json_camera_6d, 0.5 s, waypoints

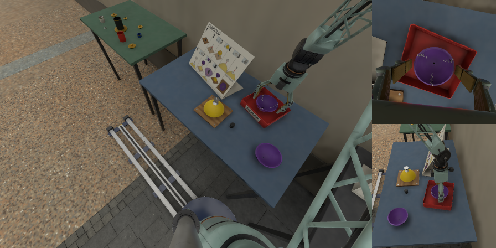R 495 -127 869, 0 49 87, 70 62 -35, 146. Camera 758, 0 -48 -88
{"arm": {"position": [0.495, -0.127, 0.869], "rotation": [0.714, -0.611, 0.342, 0.700, 0.625, -0.346], "gripper": 0.146}}

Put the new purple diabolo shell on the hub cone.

{"arm": {"position": [0.485, -0.135, 0.793], "rotation": [0.708, -0.618, 0.342, 0.706, 0.621, -0.340], "gripper": 0.154}}
